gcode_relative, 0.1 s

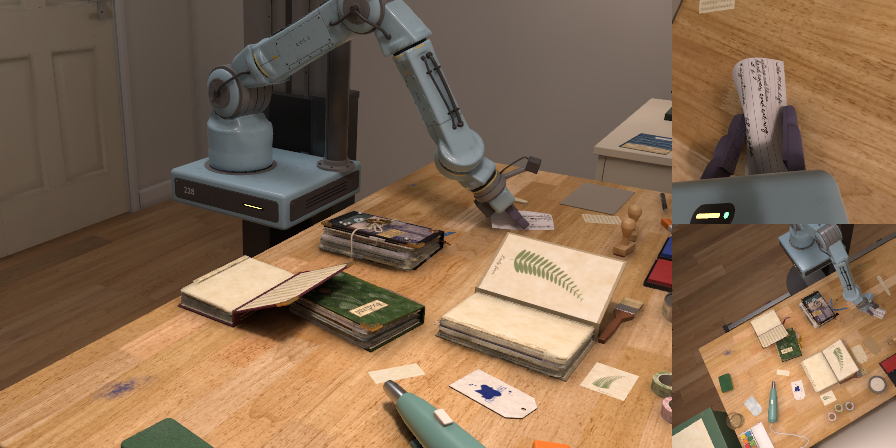R -12 649 16, -40 59 -71, 83 56 0, 41. Base. Camera 1320 1036 517, -80 -49 -36, -53 85 2

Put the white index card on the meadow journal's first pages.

G91 G1 X0.1 Y0.7 Z0.4 A0.1 B0.2 C0.0 S39.1
